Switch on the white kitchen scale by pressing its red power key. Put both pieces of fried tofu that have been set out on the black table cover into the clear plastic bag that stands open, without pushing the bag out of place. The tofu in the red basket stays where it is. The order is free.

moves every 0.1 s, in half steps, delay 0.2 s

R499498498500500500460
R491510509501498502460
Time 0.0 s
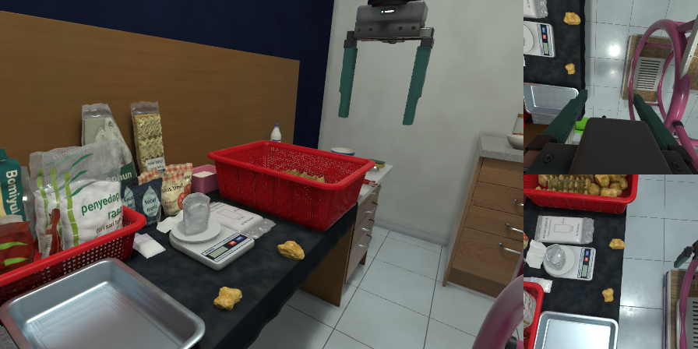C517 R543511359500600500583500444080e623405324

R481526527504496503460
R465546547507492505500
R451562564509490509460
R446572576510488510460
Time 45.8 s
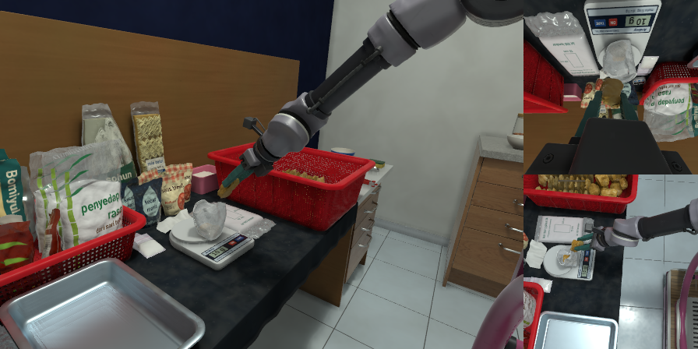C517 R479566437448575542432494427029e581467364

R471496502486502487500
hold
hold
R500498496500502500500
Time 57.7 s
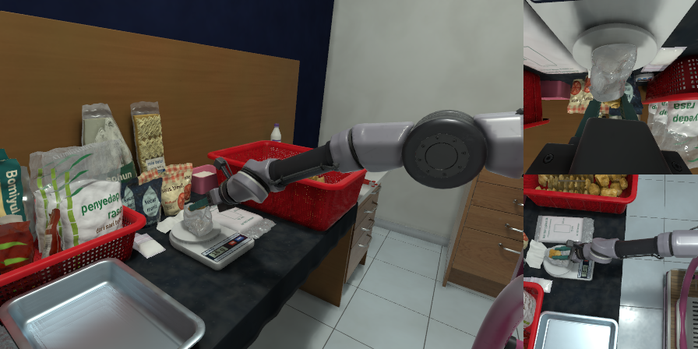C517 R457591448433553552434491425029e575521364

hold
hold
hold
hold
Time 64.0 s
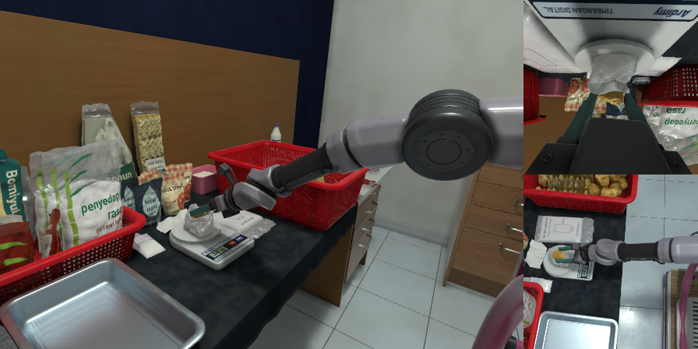C517 R460593446431550552438495422046e571515359

R507448492
R509444492
R509444492
R513444490
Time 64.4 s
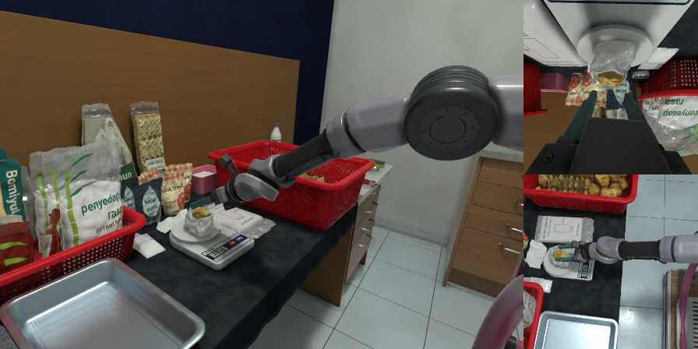C517 R461584445430550552438495422046e569503357

R525446479
R543450467500500500534
R563452453
R579454444
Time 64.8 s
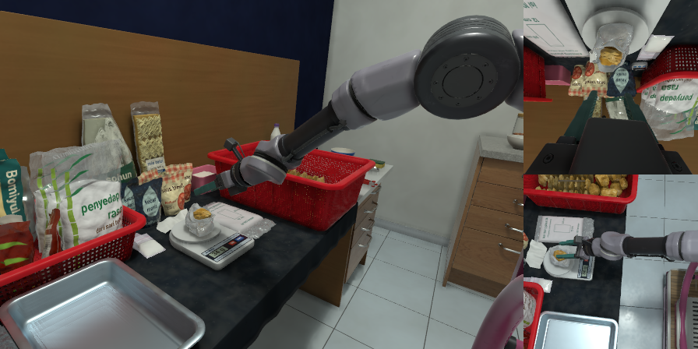C517 R466573441430550552438495421046e567486350

R584456441
R584462441e512412448
R570470449
R550478463
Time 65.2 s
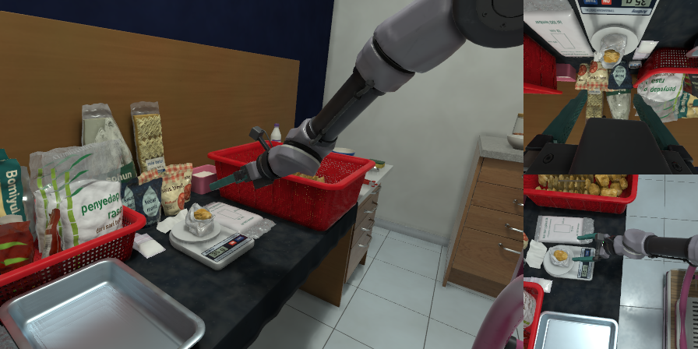C517 R484564429430550552438495422080e568466337

R527490478
R511496491
hold
hold
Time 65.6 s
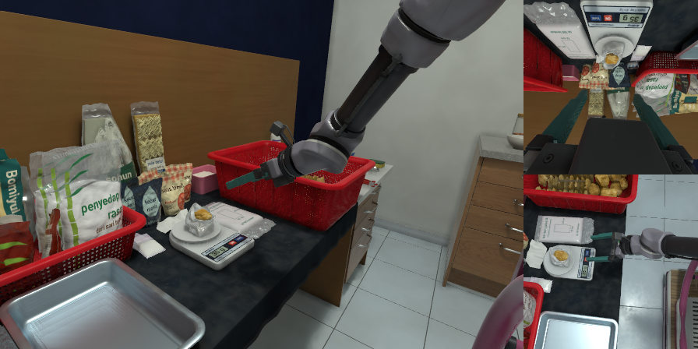C517 R491561424430550552438495422080e569459333

hold
hold
hold
hold
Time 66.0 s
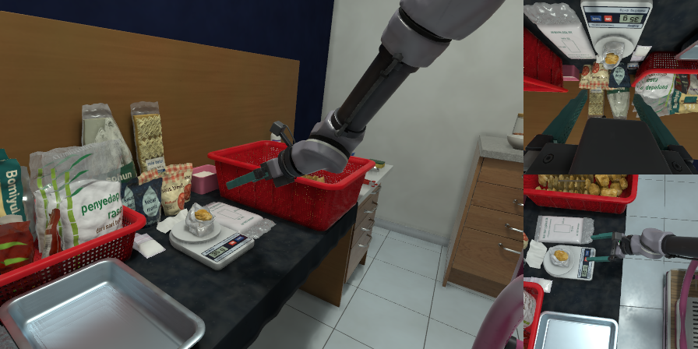C517 R491561424431550552438495422080e569459333

hold
hold
hold
hold
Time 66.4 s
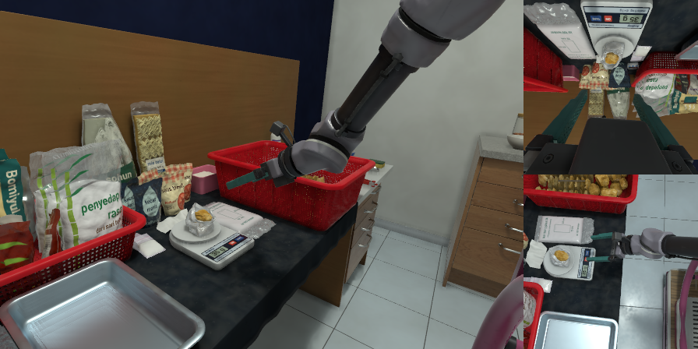C517 R491561424431550552438495422080e569459333

hold
hold
hold
hold
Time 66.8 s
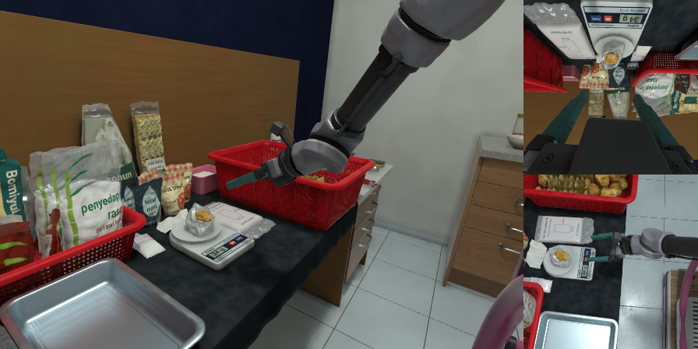C517 R491561424431550552438495422080e569459333

hold
hold
hold
hold
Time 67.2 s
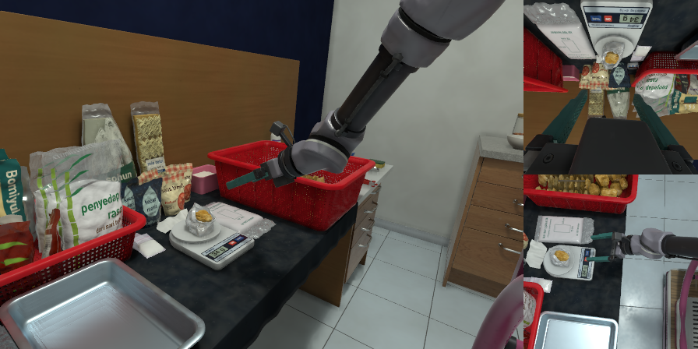C517 R491561424431550552438495422080e569459333

hold
hold
hold
hold
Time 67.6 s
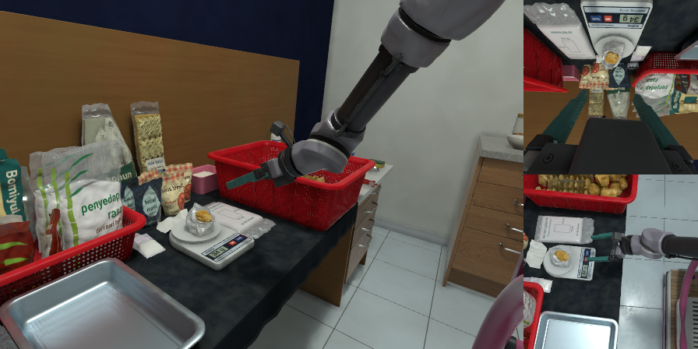C517 R491561424431550552438495422080e569459333

hold
hold
hold
hold
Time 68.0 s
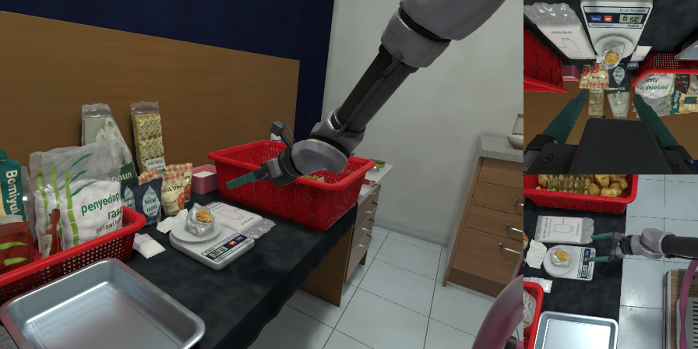C517 R491561424431550552438495422080e569459333

hold
hold
hold
hold
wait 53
done
